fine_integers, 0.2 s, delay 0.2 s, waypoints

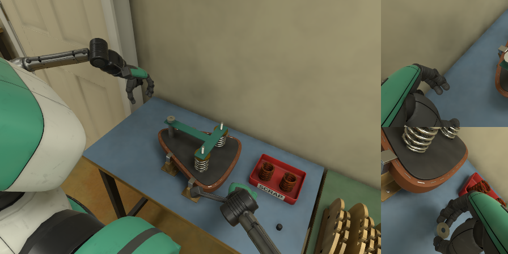R 411 -243 845, -1 -1 -100, 98 20 -1, 20, tips 15 29 124, 24 64 125, 7 65 125, -9 40 61, -21 40 55. L 543 194 998, 0 0 -100, -97 23 0, 50, tips 15 -14 124, 24 -79 126, 7 -79 125, -10 -40 66, -22 -39 60. Base. Camera 36 -315 1514, 63 37 -69, 53 -85 2
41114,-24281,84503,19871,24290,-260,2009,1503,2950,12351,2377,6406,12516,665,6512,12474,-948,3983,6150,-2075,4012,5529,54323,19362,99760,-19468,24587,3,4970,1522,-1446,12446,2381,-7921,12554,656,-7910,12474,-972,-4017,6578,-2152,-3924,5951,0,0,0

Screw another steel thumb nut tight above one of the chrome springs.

42185,-21829,93660,19860,24301,-271,645,1616,4342,11962,2267,5704,12336,631,5764,12197,-943,4082,5706,-2075,4012,5329,54317,19376,99765,-19468,24586,-1,5062,1510,-1375,12434,2391,-7882,12515,653,-7936,12460,-984,-3996,6509,-2133,-3926,5960,-31,-1,4
